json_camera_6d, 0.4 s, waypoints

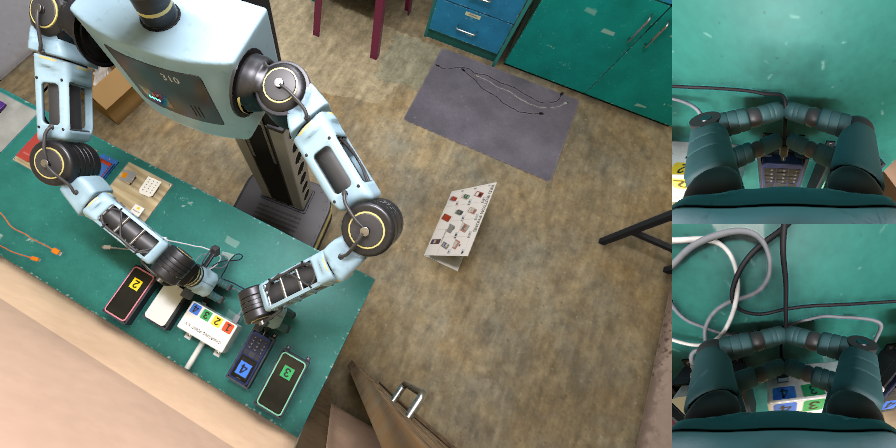R -331 178 955, 10 40 91, 88 39 -26, 0, tips 19 -5 109, 19 7 109, -19 5 107, -19 -5 107. L -165 244 928, -1 35 94, 91 38 -13, 0, tips 19 6 109, 19 -7 109, -19 -9 109, -19 10 109. Base. Camera 1774, -1 -32 -95
{"right": {"position": [-0.331, 0.178, 0.955], "rotation": [0.457, -0.831, 0.318, 0.885, 0.386, -0.262], "gripper": 0.000, "thumb": [0.019, -0.005, 0.109], "index": [0.019, 0.007, 0.109], "middle": [-0.019, 0.005, 0.107], "ring": [-0.019, -0.005, 0.107]}, "left": {"position": [-0.165, 0.244, 0.928], "rotation": [0.405, -0.855, 0.324, 0.914, 0.382, -0.135], "gripper": 0.000, "thumb": [0.019, 0.006, 0.109], "index": [0.019, -0.007, 0.109], "middle": [-0.019, -0.009, 0.109], "ring": [-0.019, 0.010, 0.109]}, "base": [0.000, 0.000, 0.000]}

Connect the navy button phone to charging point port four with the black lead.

{"right": {"position": [-0.327, 0.177, 0.938], "rotation": [0.446, -0.892, 0.075, 0.871, 0.413, -0.266], "gripper": 0.000, "thumb": [0.019, 0.003, 0.103], "index": [0.019, -0.006, 0.099], "middle": [-0.019, -0.004, 0.100], "ring": [-0.019, 0.004, 0.100]}, "left": {"position": [-0.165, 0.244, 0.928], "rotation": [0.405, -0.856, 0.323, 0.914, 0.382, -0.135], "gripper": 0.000, "thumb": [0.019, 0.004, 0.108], "index": [0.019, -0.004, 0.107], "middle": [-0.019, -0.006, 0.107], "ring": [-0.019, 0.006, 0.107]}, "base": [0.000, 0.000, 0.000]}
